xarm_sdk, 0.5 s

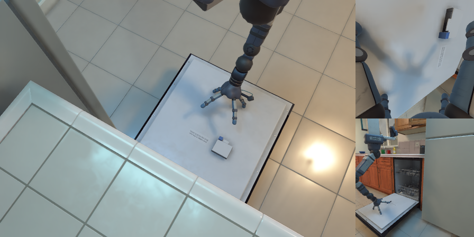R 24 10 232, 51 21 -83, 81 -43 39, 150, tips 0 -114 127, 114 0 129, 0 114 129, -115 0 128. Base. Camera 518 324 1562, -21 -28 -94, -79 61 -1
arm.set_servo_cartesian([24.2, 10.2, 232.4, 154.7, -23.2, 72.5])
arm.set_gripper_position(850)
arm.move_thumb(0.0, -113.9, 126.8)
arm.move_index(113.8, -0.2, 128.9)
arm.move_middle(0.1, 113.8, 128.9)
arm.move_ring(-115.0, 0.2, 128.0)
base.move(0.0, 0.0, 0.0)

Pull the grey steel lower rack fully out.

arm.set_servo_cartesian([95.6, 39.8, 291.5, 153.9, -23.7, 72.9])
arm.move_thumb(0.0, -94.7, 141.7)
arm.move_index(94.5, -0.2, 142.0)
arm.move_middle(0.1, 94.6, 142.0)
arm.move_ring(-95.1, 0.0, 141.3)
